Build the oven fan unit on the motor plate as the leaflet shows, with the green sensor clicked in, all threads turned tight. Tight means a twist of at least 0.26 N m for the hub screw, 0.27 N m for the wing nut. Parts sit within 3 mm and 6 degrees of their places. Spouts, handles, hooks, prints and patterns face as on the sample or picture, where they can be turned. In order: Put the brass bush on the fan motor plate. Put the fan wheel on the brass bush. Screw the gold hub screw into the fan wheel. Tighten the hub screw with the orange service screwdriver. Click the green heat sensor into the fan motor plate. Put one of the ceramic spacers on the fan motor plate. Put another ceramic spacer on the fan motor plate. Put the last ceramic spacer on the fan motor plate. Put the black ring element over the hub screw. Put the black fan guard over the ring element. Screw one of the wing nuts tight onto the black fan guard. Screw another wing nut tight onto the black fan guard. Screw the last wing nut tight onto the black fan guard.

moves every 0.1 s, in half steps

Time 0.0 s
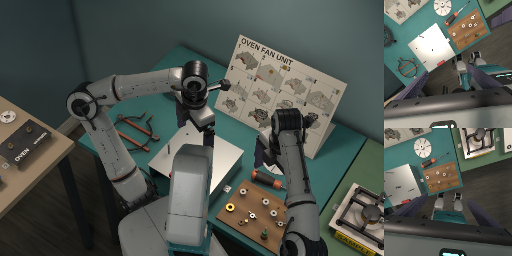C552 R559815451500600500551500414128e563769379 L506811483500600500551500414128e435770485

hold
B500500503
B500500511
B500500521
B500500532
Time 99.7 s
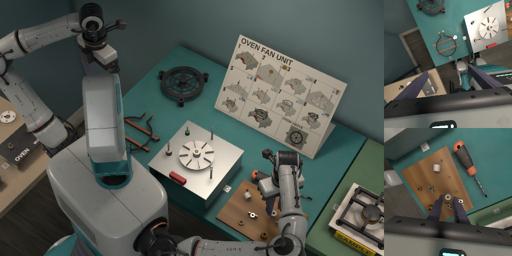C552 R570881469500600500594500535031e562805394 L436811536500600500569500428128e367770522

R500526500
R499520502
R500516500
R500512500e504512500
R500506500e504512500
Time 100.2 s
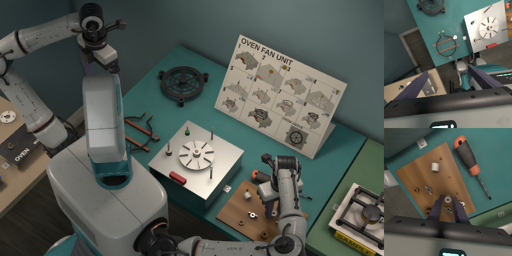C552 R570886469500600500594500535031e562806395 L436811536500600500569500428128e367770522

hold
hold
hold
R500500500500500500469
hold
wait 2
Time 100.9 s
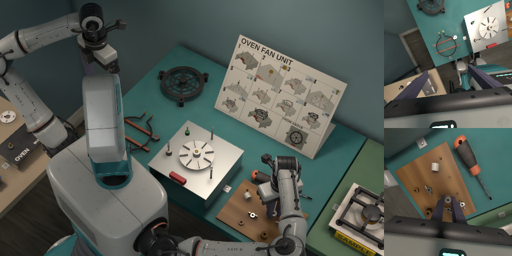C552 R570887469500600500594500535020e562807395 L436811536500600500569500428128e367770522

hold
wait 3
R498474503
R492446509
R476438530
R461442551
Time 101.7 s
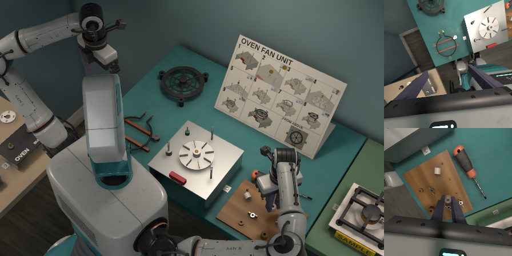C552 R567877472500600500594500535020e562803397 L436811536500600500569500428128e367770522

R450452566498500499500e490460566
R445458572e486460573
R444462574e483466573
R444464574e480472571
R443462575e475476571
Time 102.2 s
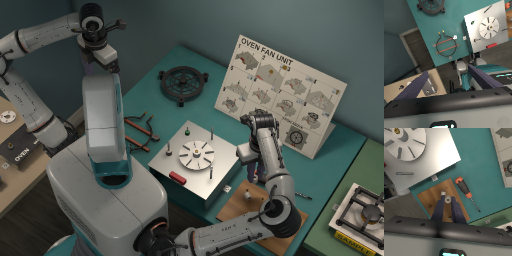C552 R552865491500600499594500535020e557793417 L436811536500600500569500428128e367770522

R443462575e471478574
R444462574e467480573
R444462574e462482573
R444462574e456486572
R444462574e452488571
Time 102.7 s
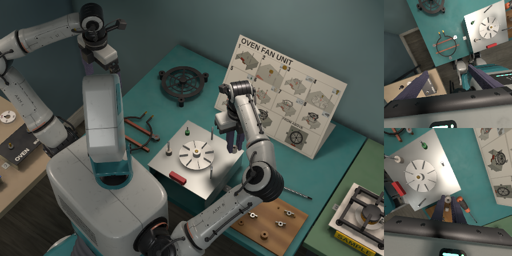C552 R536854512500600499594500535020e547788438 L436811536500600500569500428128e367770522

R444464574e447492571
R444466574e443496571
R451480564e448504562
R461496551e458510549
R478512531
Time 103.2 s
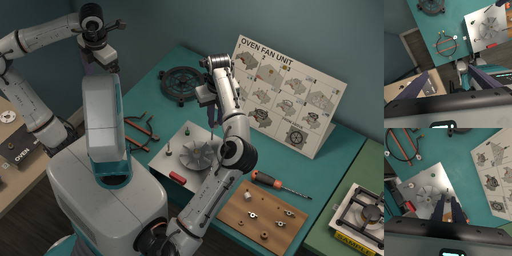C552 R522848530500600499594500535020e532788457 L436811536500600500569500428128e367770522

R491522511
R500516500
hold
hold
hold
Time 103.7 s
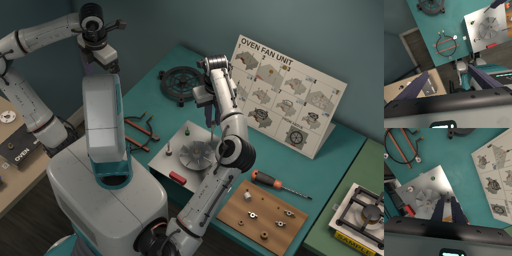C552 R521851532500600500594500535020e532789458 L436811536500600500569500428128e367770522

R500506500
R499510502
R499510502
R500508500
hold
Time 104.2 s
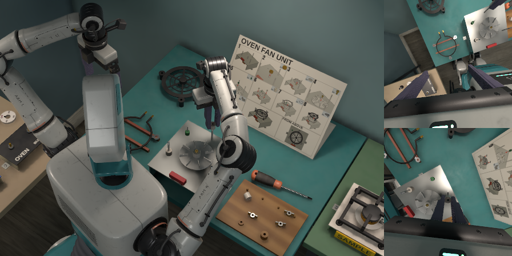C552 R521853532500600500594500535020e533790458 L436811536500600500569500428128e367770522

R500502500
hold
hold
R500526500
R500550500
R502560501e513516501
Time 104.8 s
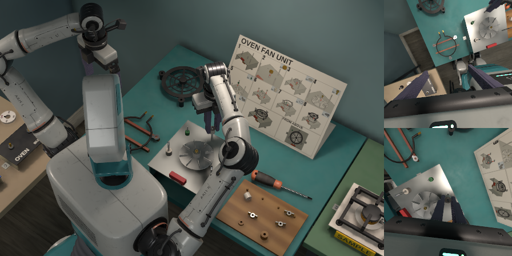C552 R521860532500600500594500535020e535792458 L436811536500600500569500428128e367770522

R502558501e511514502
R500546500
R500528500
R500512500
hold
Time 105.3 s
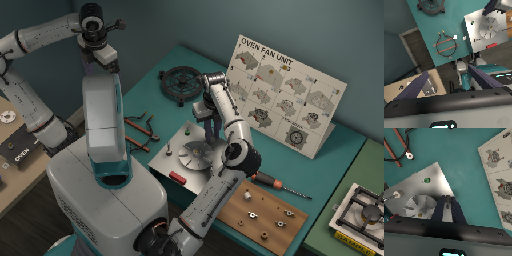C552 R521869532500600500594500535020e537795459 L436811536500600500569500428128e367770522

hold
R500500500500500500511
hold
hold
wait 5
R500470500
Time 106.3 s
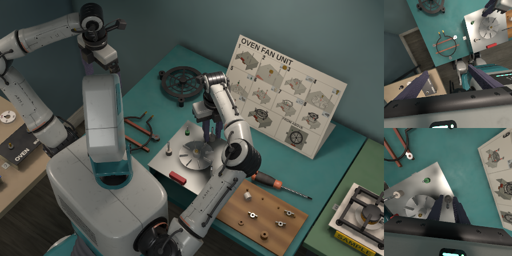C552 R521869532500600500594500535031e537795459 L436811536500600500569500428128e367770522

R501436498500500500512
R501412494502500501500e487468486
R507410488507500504500e496462470
R522450469518500508500
R535496447530498513500
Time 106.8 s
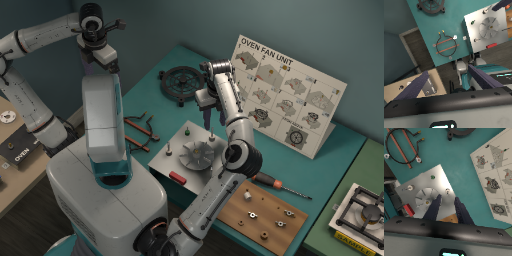C552 R523850529497600507594500535043e539788450 L436811536500600500569500428128e367770522

R541522436534498513500
R540530435535498516500e582530358
R535534435535498516500
R538534434533498515500
R538532434533498515500
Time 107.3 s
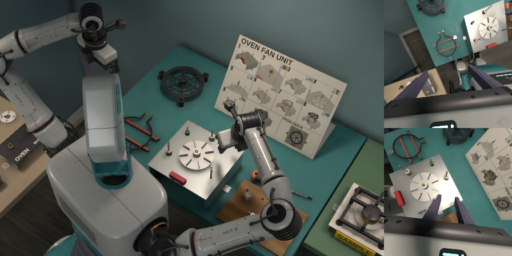C552 R535858511484590540593500537043e560798410 L436811536500600500569500428128e367770522

R540530435533498515500
R541530433533498515500
R541530433533498515500
R540532435533498515500
R538536439531498514500
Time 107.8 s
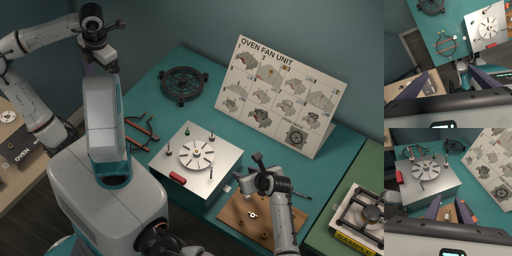C552 R545866493472569567592500539043e559823373 L436811536500600500569500428128e367770522

R529548454523498509500
R518556473513500505500
R507548488505500503500
R502530497
R500514500
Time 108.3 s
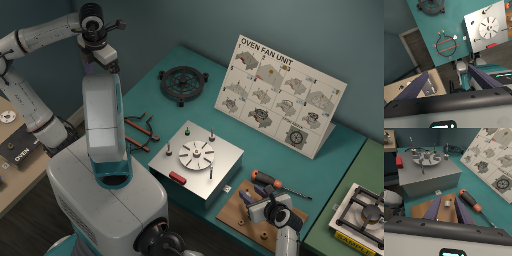C552 R550878485468559575592500539043e553830363 L436811536500600500569500428128e367770522

hold
hold
hold
R502514501500502500487
R503526499
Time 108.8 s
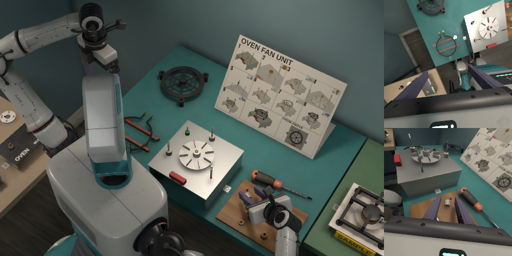C552 R550881485469559574592500539043e553830363 L436811536500600500569500428128e367770522

R503528499500502500500
R502524501
R502518501
R500514500
hold
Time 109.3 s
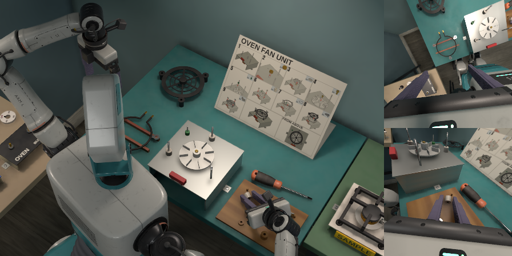C552 R550886486469559575592500538030e554831364 L436811536500600500569500428128e367770522

hold
hold
R501500498500500500470
hold
hold
hold
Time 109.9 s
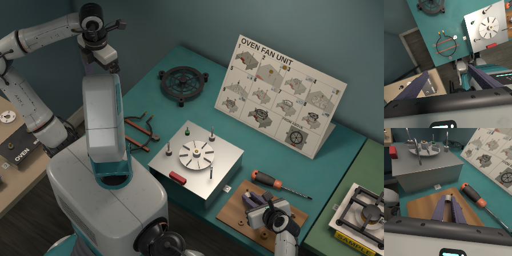C552 R550886485469559575592500538018e554831364 L436811536500600500569500428128e367770522

hold
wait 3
R499474502
R499444502
R500428500
R500420500e496484495
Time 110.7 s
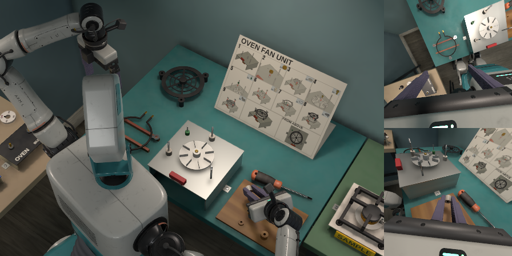C552 R550874485469559575592500538018e553830362 L436811536500600500569500428128e367770522

R497418501498500499500e497482501
R494420503496498495500e504480509
R478436506481490485500e521466535
R464452510464484470500e536440569
R457470510456480461500e537418595
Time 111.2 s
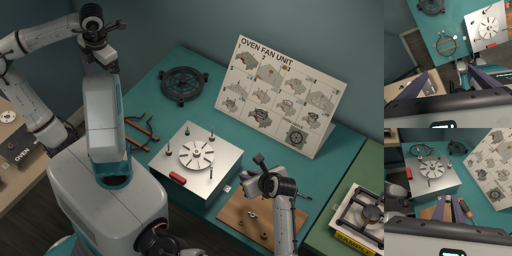C552 R545856487475577559588493546018e557820370 L436811536500600500569500428128e367770522

R457482510454480460500e527406610
R457486510452480459500
R457486510452478459500
R457482510453478457500
R458480508453478457500e451406638
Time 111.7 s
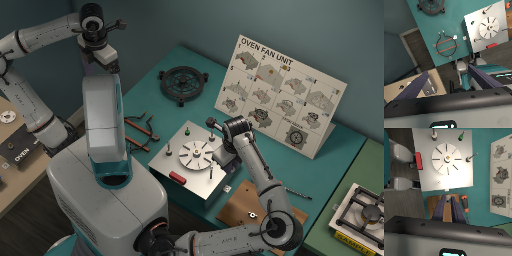C552 R533851489505599515572486568018e558794405 L436811536500600500569500428128e367770522

R458478508452480459500e433416637
R459476511454480460500e418434635
R459476511454478460500e403448629
R461478512454478460500e384452613
R466498511463482467500e387464587
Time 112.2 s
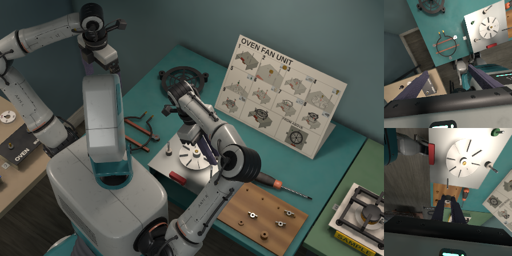C552 R522845492543587477553496585018e533775441 L436811536500600500569500428128e367770522

R475522507475488476500e413484563
R489530503486494488500e455498539
R497528501495498497500
R500518500
hold
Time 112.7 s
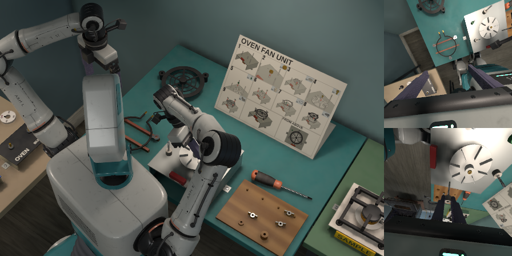C552 R520851493551581471549500587018e521774451 L436811536500600500569500428128e367770522

hold
hold
R500506500
R500510500
R499510502
R499508502
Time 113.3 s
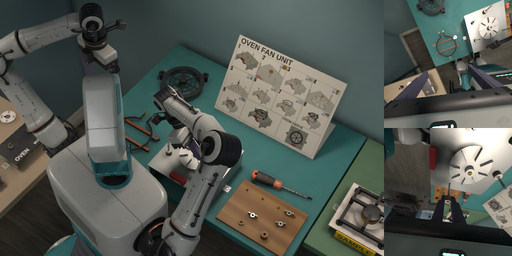C552 R520853493551581471549500587018e522775451 L436811536500600500569500428128e367770522

hold
R500502500
hold
hold
R500524500
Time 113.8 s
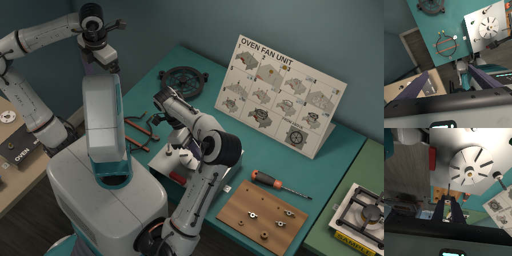C552 R519854493551581471549500587018e522775452 L436811536500600500569500428128e367770522

R500550500
R500562500e500518521
R500560500
R500544500
R500526500
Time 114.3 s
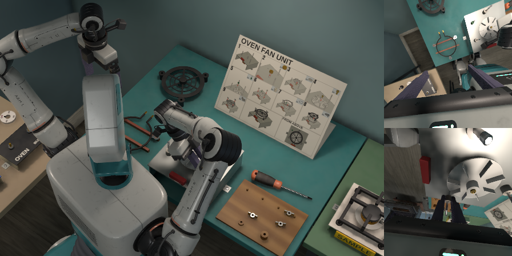C552 R520869493551581471549500587018e522780457 L436811536500600500569500428128e367770522

R500512500
R500504500
hold
hold
R500502500
R500500500500500500512
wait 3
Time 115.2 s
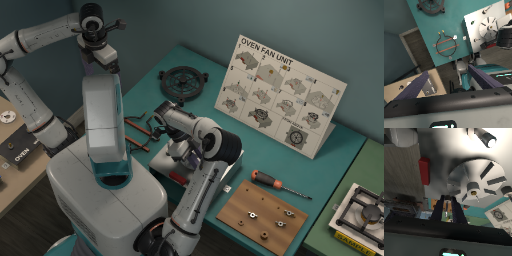C552 R520869493551581471549500587030e522781457 L436811536500600500569500428128e367770522

hold
hold
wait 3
L496500502499498497500
L492500507499496497500
L486500513499494495500
